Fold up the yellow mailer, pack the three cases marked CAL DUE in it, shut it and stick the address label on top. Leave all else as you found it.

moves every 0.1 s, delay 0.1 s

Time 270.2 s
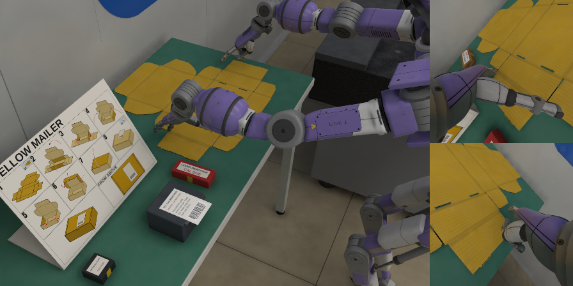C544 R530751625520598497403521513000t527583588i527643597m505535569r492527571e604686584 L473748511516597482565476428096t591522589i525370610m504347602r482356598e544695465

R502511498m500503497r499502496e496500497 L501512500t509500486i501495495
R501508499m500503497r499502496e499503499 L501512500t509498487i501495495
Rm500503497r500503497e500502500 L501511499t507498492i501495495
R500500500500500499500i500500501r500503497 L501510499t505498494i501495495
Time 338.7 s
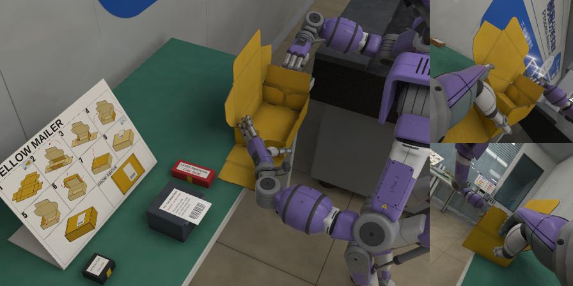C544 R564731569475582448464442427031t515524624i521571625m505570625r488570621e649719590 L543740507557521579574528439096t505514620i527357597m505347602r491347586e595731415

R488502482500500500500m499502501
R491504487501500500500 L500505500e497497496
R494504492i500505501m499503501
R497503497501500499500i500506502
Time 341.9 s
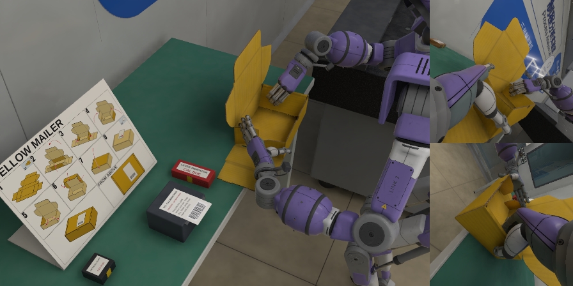C544 R551745561453586520457497410026t515526624i521568625m504567624r488566621e651722587 L543740507557520580575528440096t504513621i527357597m505347602r491351592e594730414

R497501504506499514500t503530487i499482494m500493498r500497500 L501503499500501497500
R497501505507499515500i500481493m501493498r500496500 L501497496502501499500
R497501506506500513500t503530487i500479493m501492498r500495500 L501491494503501501500r488504505
R498501506505500510500i499479493m501491497 L502486492505501503500r488504504
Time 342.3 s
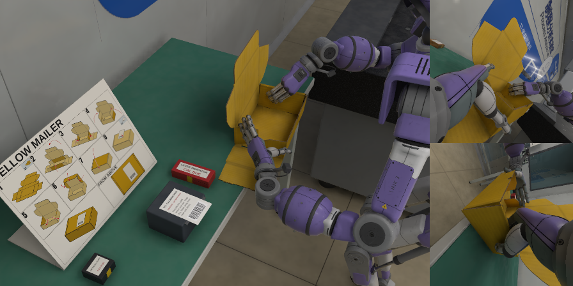C544 R550746564437573526458497409015t515533622i521564624m504563623r488563621e658723586 L543739506557519580574530440096t504512621i527357597m504347602r486350591e595730414

R499501504504500507500 L502487491505501504500r490502501
L501493495502501503500r500498497
Lr506497496
Lr508497497
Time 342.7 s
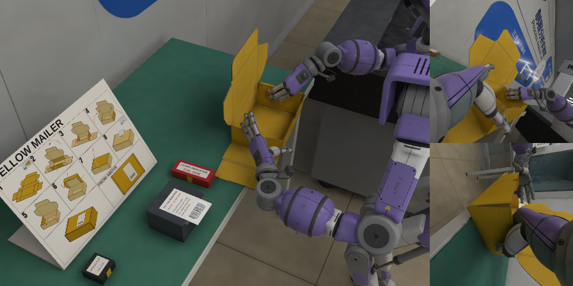C544 R549745565430565529459497409014t516533623i520564625m505562624r488560621e662724586 L544734503557518580571538441096t504512621i527357597m504347602r474355597e596730413

R500500500500500500500 L500500500500500500500
L500500497499500502500
R501500500 L500499489496500506500
R501501500 L500499481492501510500
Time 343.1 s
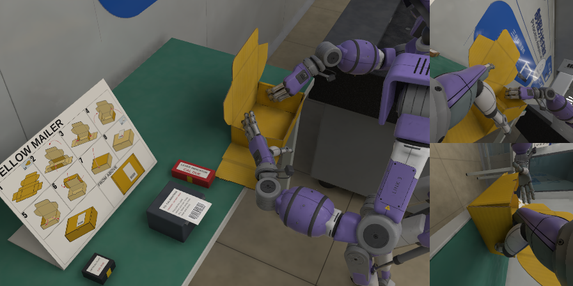C544 R549745565430565529459496409014t516533623i520564625m505561624r488560621e662724586 L544734502557520580571538440096t504512621i527357597m504347602r482354596e596730413

R501505500 L500502477489501512500
R500509500 L499504476488501513500
R500512500 L499504476488501513500
R500517500500500500500 L498504475487501514500
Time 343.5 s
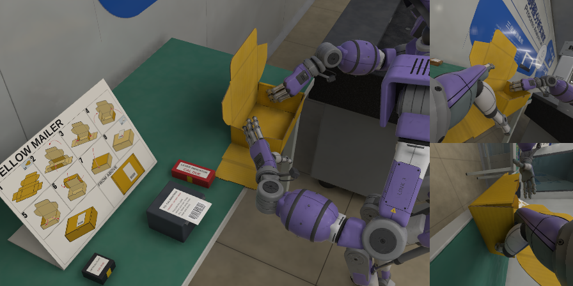C544 R549746565429564529459496409014t515533623i520564625m504561624r488560621e663724586 L544736493552541575563540434096t504512621i527357597m504347602r482354596e596724404

R500520500t505531485r500499500 L498503476488501513500
R500521500 L498502477488501513500
L497502478487501513500
R499518501 L497502477487501513500
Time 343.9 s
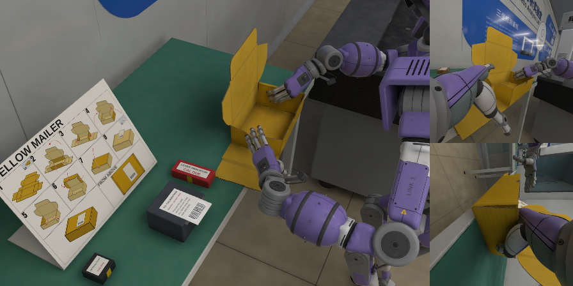C544 R549747565427562529459494409015t511533622i519564625m504562624r488560621e664724585 L544737481542564564554539426096t504512621i527357597m504347602r482353596e597716395

R499515501501500496500m500492497r500495498 L498501477487501513500
R499511501 L498500477487500513500r500499499e507479483
R499508501 L498499478488500513500
R499506501 L499499478487501513500
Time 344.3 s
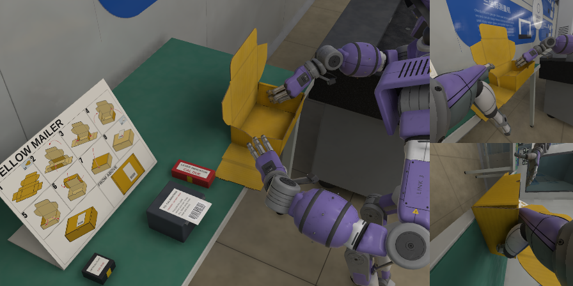C544 R549747565428563529459495409015t511533622i519564625m504562624r487558621e664724585 L543738470527583549546534418096t504512621i527357597m504347602r482353596e600707387

R499506501 L499499478487501513500
L499498478487501513500
L500498478487501513500
L501498480488501512500
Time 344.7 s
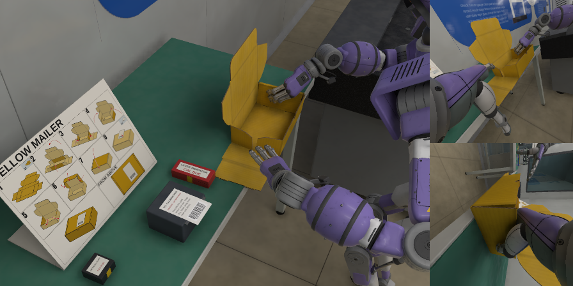C544 R549747565429564529459496409015t512533623i519564625m504562624r487558621e663724586 L542738459509594532539526412096t504512621i527357597m504347602r482353595e606702382

L501498483490501510500
L500498489493500507500
L499499495
L499500499
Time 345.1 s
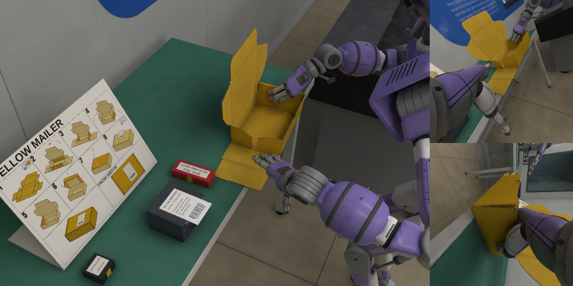C544 R549747565429564529459496409015t512533623i519564625m504562624r487558621e663724586 L542737451494598517535518408096t504512621i527357597m504347602r482353595e612700381

hold
hold
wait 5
R499510501
R499512501
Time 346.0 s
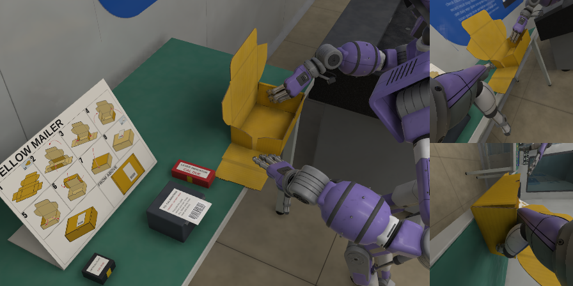C544 R549747565429564529459496409015t512533623i519564625m504562624r487558621e663724586 L542737451494598517535518408096t504512621i527357597m504347602r482353595e612699381

R500516501
R500519501
R500521501
R500522501
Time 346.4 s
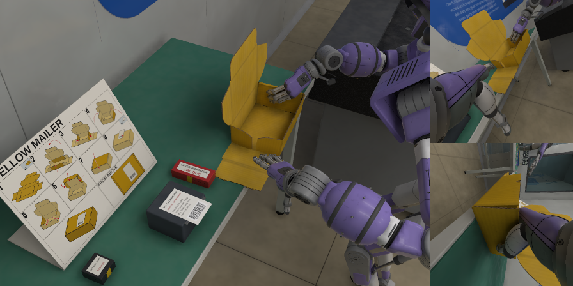C544 R549747565427562529459495409015t511533622i519564625m504562624r487558621e664724585 L542737451494598517535518408096t504512621i527357597m504347602r482353595e612699381

hold
R500520501
R500516501
R500511501
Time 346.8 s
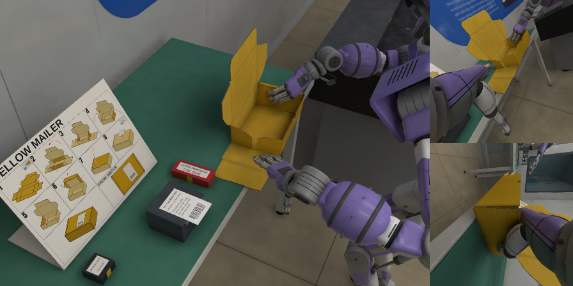C544 R549747565427562529459495409015t510533622i519564625m504562624r487558621e664724585 L542737451494598517535518408096t504512621i527357597m504347602r482353595e612699381

R499508501
R499505501
hold
R500506501
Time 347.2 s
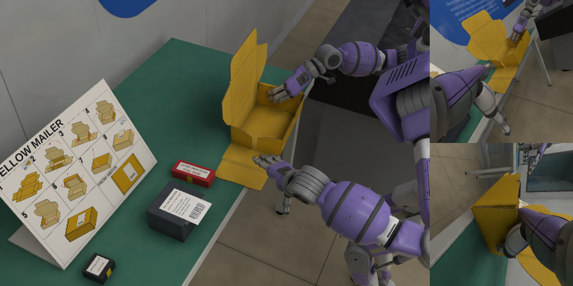C544 R549747565429564529459496409015t512533622i519564625m504562624r487558621e663724586 L542737451494598517535518408096t504512621i527357597m504347602r482353595e612700381

hold
hold
R500500500500500500500
hold
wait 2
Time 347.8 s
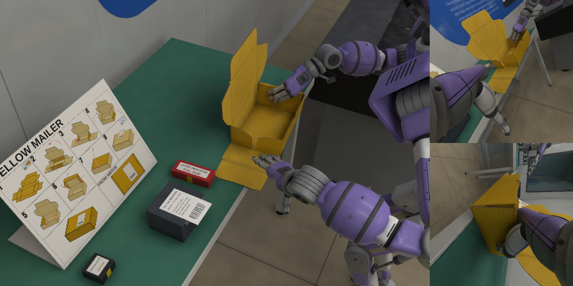C544 R549747565428564529459496409014t513533622i520563625m504561624r487558621e663724586 L541737451494598517535518408096t504512621i527357597m504347602r482353595e612699381

R500500500
hold
Rt504530486i500482493r501497499
hold
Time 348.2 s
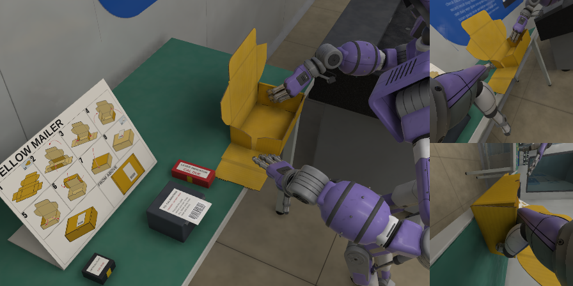C544 R549746565429564529459496409012t514534622i520562624m504560623r487558620e663724586 L541737451494598517535518408096t504512621i527357597m504347602r482353595e612699381

Rt504528488i500483494
Rt503526489i500484494m500495498
Rt503524490i500486495r500498499
Rt502522491i500487495m500496498
Rt502520493i500488496m501496499
R500505500t501519493r500498500
R500511501500500499500
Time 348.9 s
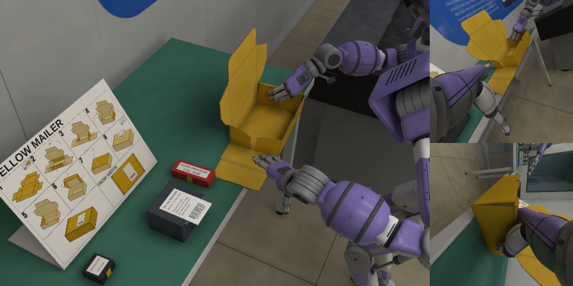C544 R549746565429564529459496409012t513534623i520562625m504561623r488558620e663724586 L541737451494598517535518408096t504512621i527357597m504347602r482353595e612699381

R500516501t502518493i500489496m500497499
R500519501t503519493m500496499r501497499
R500520501t506520493i500487496
R500521501t508523491i500485495m500495498
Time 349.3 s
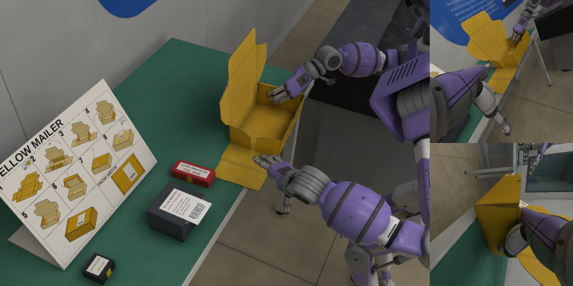C544 R549748565428563529459495409012t510534622i520562624m504561624r487559621e664724586 L542737451494598517535518408096t504512621i527357597m504347602r482353595e612699381

R500521501t508524491r500497499
hold
R500517501
R500512501
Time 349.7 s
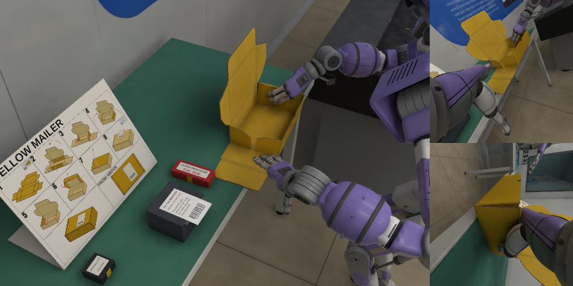C544 R549748565428563529459495409012t509534622i519562624m504561624r488559621e663724586 L542737451494598517535518408096t504512621i527357597m504347602r482353595e612699381

R500508501
R500504501
R500503501
Rt507522491
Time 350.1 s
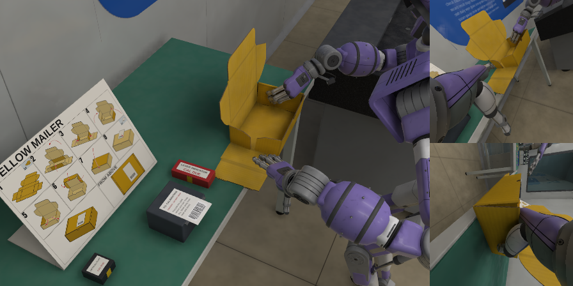C544 R549748565429564529459496409012t511534622i520562625m504561624r487559621e663724586 L542737451494598517535518408096t504512621i527357597m504347602r482353595e612700381

hold
Rt506521492i500486495
R500500500500500500500
hold
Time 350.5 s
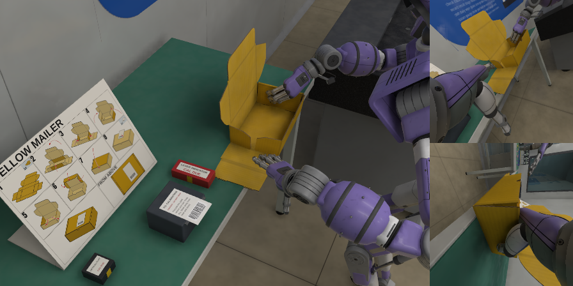C544 R549747565429564529459496409012t511535622i520562625m504561624r488559621e663724586 L541737451494598517535518408096t504512621i527357597m504347602r482353595e612699381

hold
hold
Rt505522492i500486496m500494498
Rt502511497i500493498m500497499r500499500
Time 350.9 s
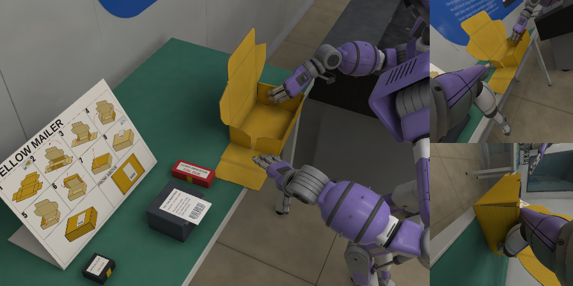C544 R549747565429564529459496409011t512535622i520561624m504561624r488559621e663724586 L541737451494598517535518408096t504512621i527357597m504347602r482353595e612699381

Rt500499500i500501500m500501500r500501500
hold
Rt500499500i500502500m500502500r500502500
Rt500498500i500502500m500503500r500503500
Rt501497500i500503500m500503500r500503500
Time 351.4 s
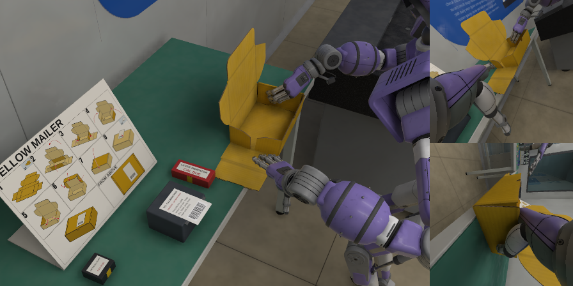C544 R549747565429564529459496409014t511533623i520563625m504562624r488560621e663724586 L541737451494598517535518408096t504512621i527357597m504347602r482353595e612699381

hold
Rt501497500i500501500m500502500r500505500
R499500501t502498501m500502501r500505500
R499500502t502498501
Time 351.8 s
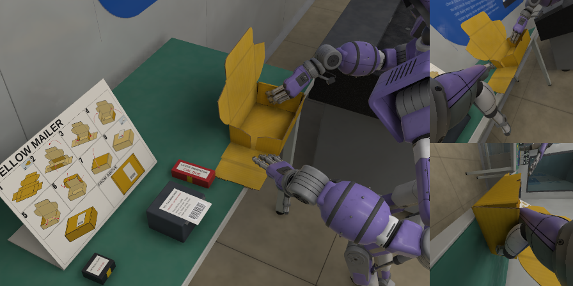C544 R549747565429564529459496409021t512529623i520567625m504565624r488564621e663724586 L541737451494598517535518408096t504512621i527357597m504347602r482353595e612699381

R498499502t501499500i501499500
R498497503
R498495503500500499500
R497495503
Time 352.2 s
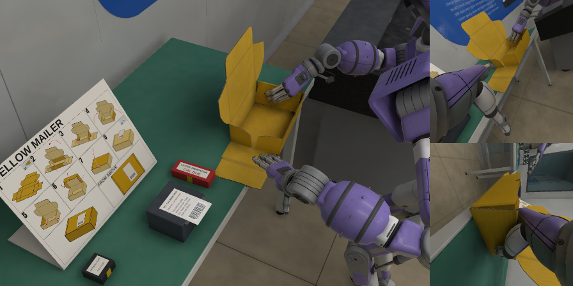C544 R548747566429564529459496409025t513527623i521567625m504567625r487568621e662723587 L541737451494598517535518408096t504512621i527357597m504347602r482353595e612699381

R498496501t500502500i500498500
hold
Rt500503500
R500500500i499497499
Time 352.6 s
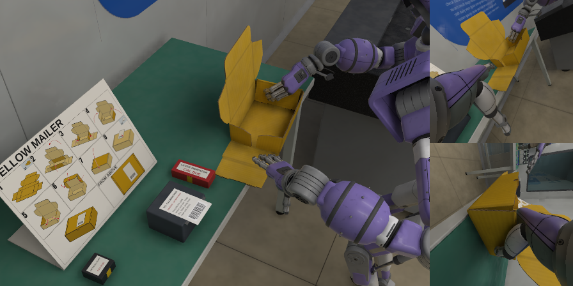C544 R547745567429565529459496409026t513526624i520567625m504567625r487568621e661723587 L541737451494598517535518408096t504512621i527357597m504347602r482353595e612699381

Rt500504500
Rt500504499
hold
Rt500504499i500497499
R500499500
Rt500504499
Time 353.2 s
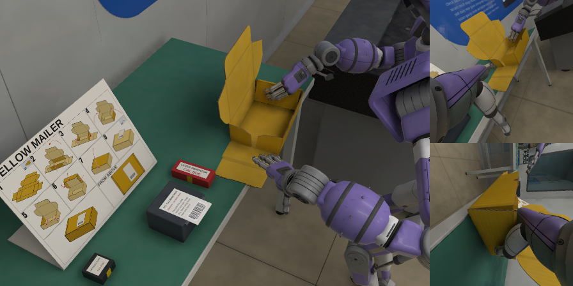C544 R547745567429565529459496409024t513527624i520566625m504567625r487568621e661723587 L541737451494598517535518408096t504512621i527357597m504347602r482353595e612699381

hold
hold
hold
Rt502498501i501501501m500495501r500495500
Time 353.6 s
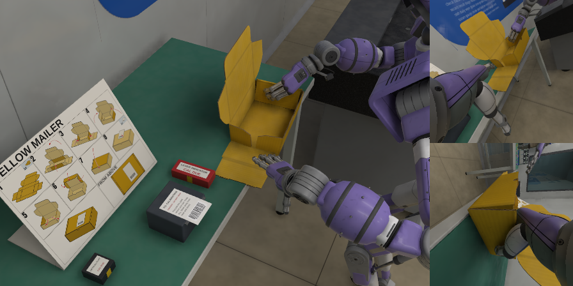C544 R547745567429565529459496409023t513528623i520566625m504567625r487568621e661723587 L541737451494598517535518408096t504512621i527357597m504347602r482353595e612699381

Ri501502501m500490501r500490500
Rt502512498i500494499m500498499r500496500
Rt502528490i500485495m500497496
Rt504538484i499480493m500495495
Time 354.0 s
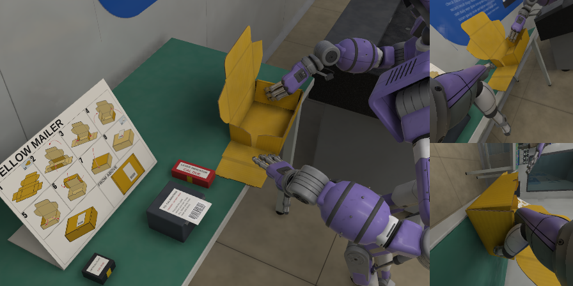C544 R547745567429565529459496409020t515529624i521565625m504562626r487561621e661723587 L541737451494598517535518408096t504512621i527357597m504347602r482353595e612699381

Rt503527488m500492496
Rt503525489i499480493m501489496r500497500
Rt503525489m501488496
Rt503526488i500480493m501488496r500496500
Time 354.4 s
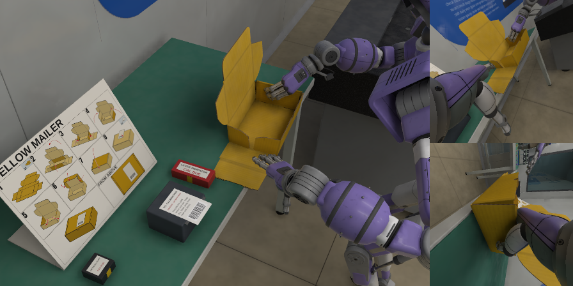C544 R547745567429565529459496409008t515538622i520561624m504561624r487562622e661723587 L541737451494598517535518408096t504512621i527357597m504347602r482353595e612699381

Rt503527487m500488496r501494498
Rr501493497
Rt502523489i500485494m500490496r501494498
Rt502527487i500484493
